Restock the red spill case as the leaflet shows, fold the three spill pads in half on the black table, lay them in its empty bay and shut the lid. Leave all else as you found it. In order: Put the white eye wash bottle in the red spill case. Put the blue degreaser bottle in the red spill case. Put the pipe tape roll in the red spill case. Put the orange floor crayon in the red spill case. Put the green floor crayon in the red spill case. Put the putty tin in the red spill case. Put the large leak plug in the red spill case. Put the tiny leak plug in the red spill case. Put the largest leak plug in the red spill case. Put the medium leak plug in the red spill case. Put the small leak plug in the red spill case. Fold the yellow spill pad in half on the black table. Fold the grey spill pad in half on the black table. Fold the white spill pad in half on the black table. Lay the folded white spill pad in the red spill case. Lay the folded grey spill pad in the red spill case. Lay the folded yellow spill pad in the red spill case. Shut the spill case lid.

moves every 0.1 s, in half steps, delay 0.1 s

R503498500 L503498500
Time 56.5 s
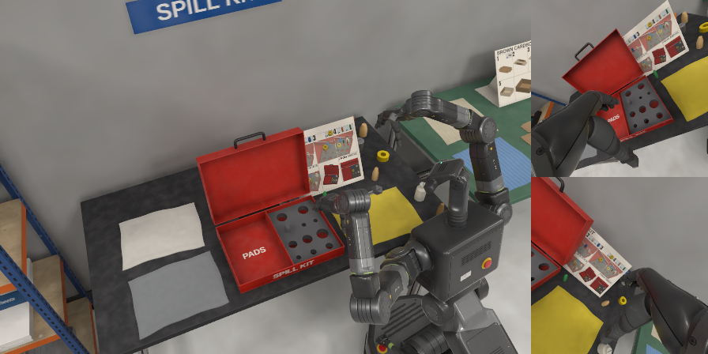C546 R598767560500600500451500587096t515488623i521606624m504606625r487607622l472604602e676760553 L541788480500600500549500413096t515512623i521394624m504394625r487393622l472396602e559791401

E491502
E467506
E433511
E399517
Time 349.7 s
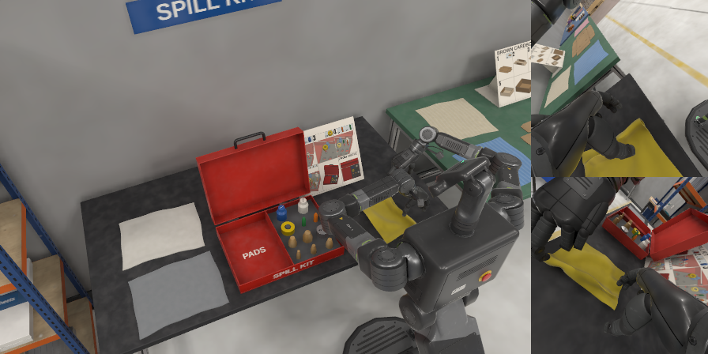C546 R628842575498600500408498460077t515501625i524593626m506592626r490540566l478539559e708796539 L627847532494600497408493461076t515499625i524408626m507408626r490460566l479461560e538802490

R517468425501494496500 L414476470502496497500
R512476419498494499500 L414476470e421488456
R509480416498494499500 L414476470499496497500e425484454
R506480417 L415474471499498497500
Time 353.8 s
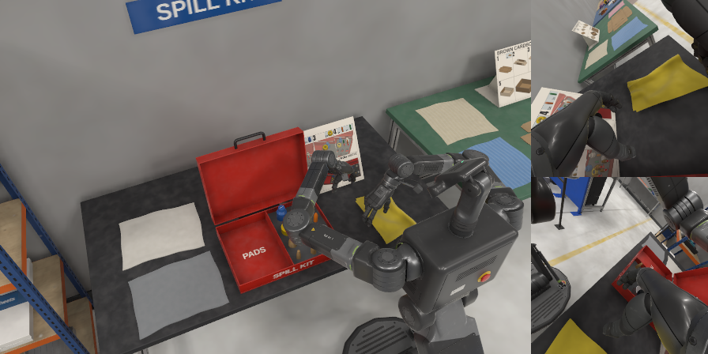C546 R587830514500600500419500442078t515500625i524593626m506593626r490540566l478539559e678798545 L561830556500600500418500442077t515500625i524407626m507407626r490460566l479461560e510791473

B499522497
B499527496
B498532495
B498537494
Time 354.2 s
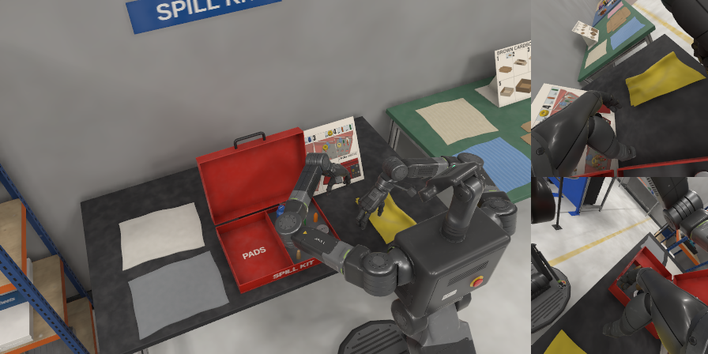C546 R578830509500600500418500443078t515500625i524593626m506593626r490540566l478539559e669798539 L552830551500600500417500444077t515500625i524407626m507407626r490460566l479461560e501791469

B498540494
B498544493
B498549492
B498553491
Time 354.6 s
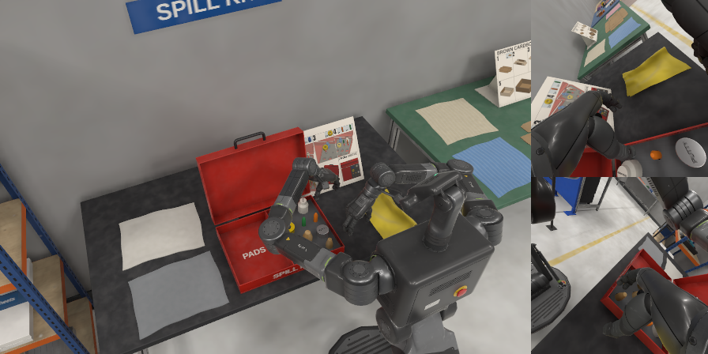C546 R563830501500600500417500445078t515500625i524593626m506593626r490540566l478539559e655798530 L538830544500600500416500445077t515500625i524407626m507407626r490460566l479461560e485791463

B497555491
B497559491
B497562491
B497566490
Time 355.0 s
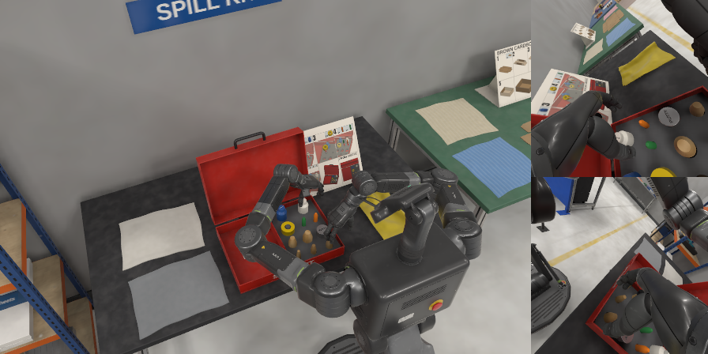C546 R546830493500600500416500446078t515500625i524593626m506593626r490540566l478539559e636798517 L522830536500600500415500447077t515500625i524407626m507407626r490460566l479461560e464791455

B497566489
B497568489
B497570489
B497571489
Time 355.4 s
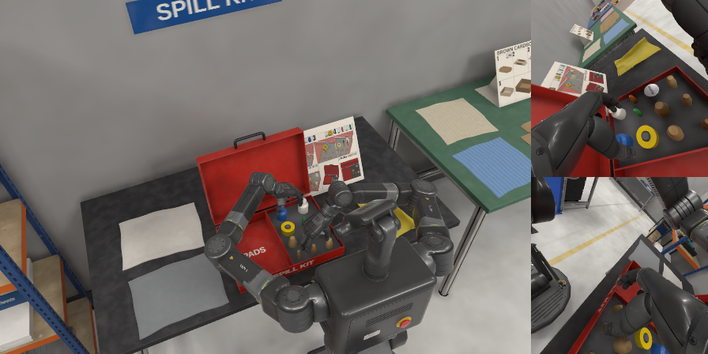C546 R519830481500600500414500449078t515500625i524593626m506593626r490540566l478539559e613798504 L496830525500600500413500450077t515500625i524407626m507407626r490460566l479461560e439791447

B497573489
B497573489
B497574488
B497572488
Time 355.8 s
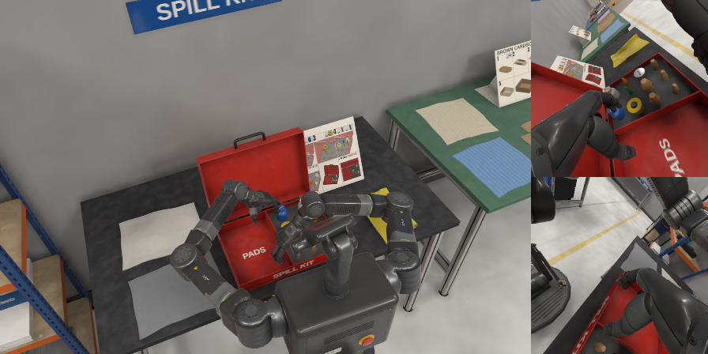C546 R496830471500600500412500452078t515500625i524593626m506593626r490540566l478539559e588798490 L475830517500600500412500453077t515500625i524407626m507407626r490460566l479461560e413791439

B497572489
B497571489
B497570489
B497568489
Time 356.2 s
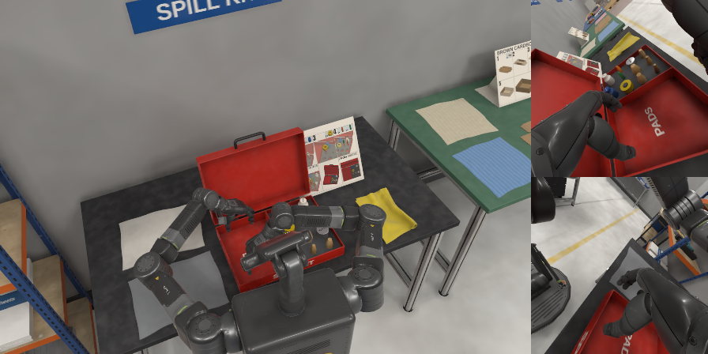C546 R470830462501600500411500455078t515500625i524593626m506593626r490540566l478539559e563798478 L451830507500600500410500456077t515500625i524407626m507407626r490460566l479461560e386791433

B497567490
B497564490
B497562490
B497559491
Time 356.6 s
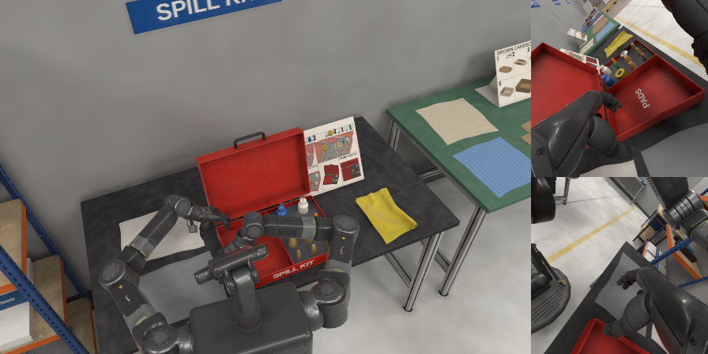C546 R444830453501600500409500458078t515500625i524593626m506593626r490540566l478539559e540798467 L426830499500600500409500459077t515500625i524407626m507407626r490460566l479461560e362791427

B497555492
B498552492
B498549492
B498545493
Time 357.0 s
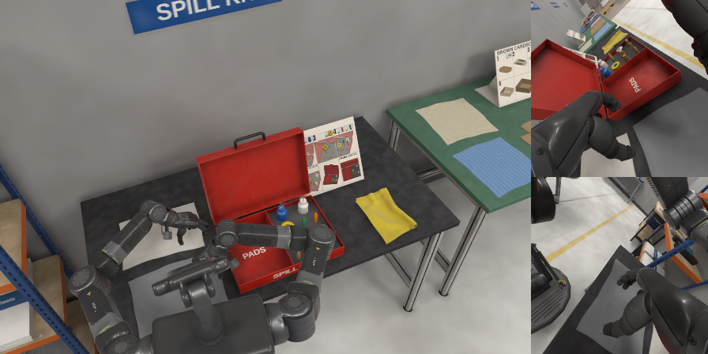C546 R424830447501600500408500460078t515500625i524593626m506593626r490540566l478539559e521798458 L407830493500600500408500461077t515500625i524407626m507407626r490460566l479461560e342791423

B498540494
B498536494
B498532495
B499527496
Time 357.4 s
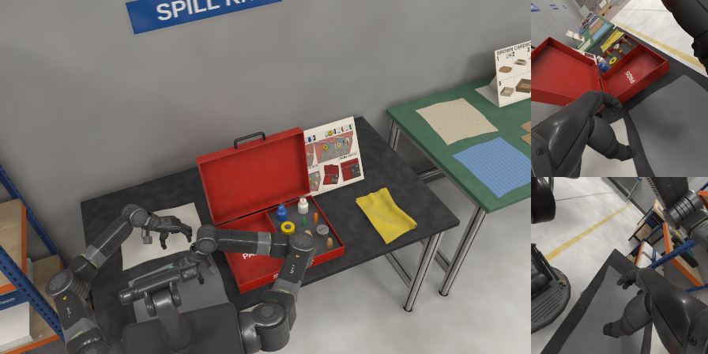C546 R412830443501600500408500462078t515500625i524593626m506593626r490540566l478539559e507798453 L396830490500600500407500462077t515500625i524407626m507407626r490460566l479461560e328791420

B499522497
B499517497
B499512498
B500507499
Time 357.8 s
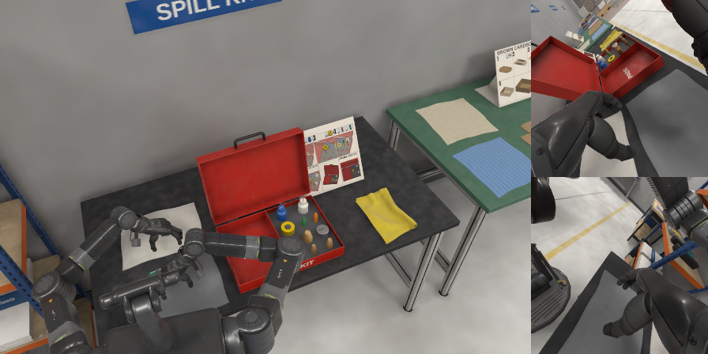C546 R404830441501600500407500462078t515500625i524593626m506593626r490540566l478539559e501798450 L388830488500600500407500463077t515500625i524407626m507407626r490460566l479461560e321791419

hold
hold
hold
hold
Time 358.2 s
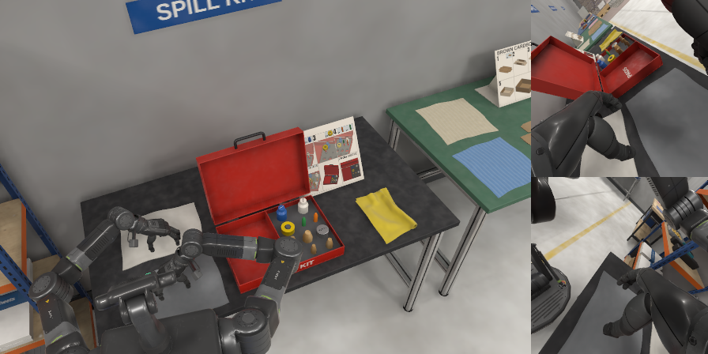C546 R404830441500600500407500462078t515500625i524593626m506593626r490540566l478539559e500798450 L388830488500600500407500463077t515500625i524407626m507407626r490460566l479461560e320791419

hold
R499504497 L499504497
R499512497 L499512497
R501524498 L499524497
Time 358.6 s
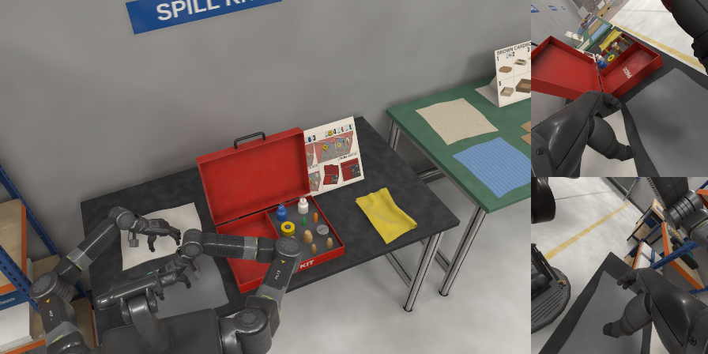C546 R403831441500600500407500462078t515500625i524593626m506593626r490540566l478539559e500798450 L388831488500600500407500463077t515500625i524407626m507407626r490460566l479461560e320792419

R500532500 L499532497
R499542497 L499540497
R499548497 L499548497
R497552497 L499550497
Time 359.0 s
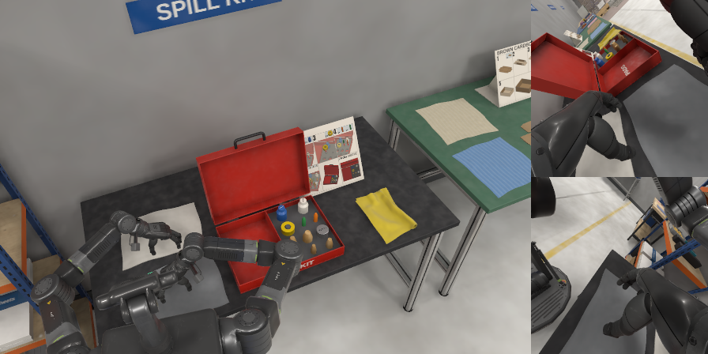C546 R403839441500600500407500462078t515500625i524593626m506593626r490540566l478539559e500802448 L388839488500600500407500463077t515500625i524407626m507407626r490460566l479461560e320796418

R498552499 L497552497
R498552499 L499552497
R498552499 L499554497
R499554497 L499552497
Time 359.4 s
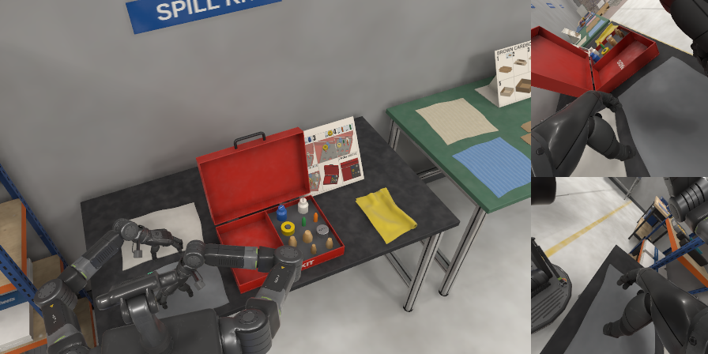C546 R403848441501600500407500462078t515500625i524593626m506593626r490540566l478539559e500807446 L387848488500600500407500463077t515500625i524407626m507407626r490460566l479461560e321801417

R498554499 L497554497e504520495
R499554497 L497552497
R499552497 L497552497500498500500
R497544497 L499546497
